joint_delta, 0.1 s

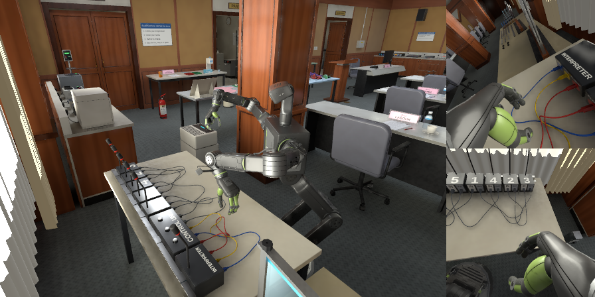R joints 136 80 -111 105 -68 88 -141, 383 -341 1079, -34 36 -87, 93 0 -37, 44, tips 15 17 124, 24 76 125, 7 77 125, -10 41 66, -21 39 60. L joints 121 57 -125 110 -84 113 -3, 375 378 953, 6 5 -100, 63 -78 0, 44, tips 15 -17 124, 24 -76 125, 7 -77 125, -10 -40 66, -21 -39 59. Torso joints 364. Base. Camera 460 1294 1642, -7 -91 -40, -100 8 0

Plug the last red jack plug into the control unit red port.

done
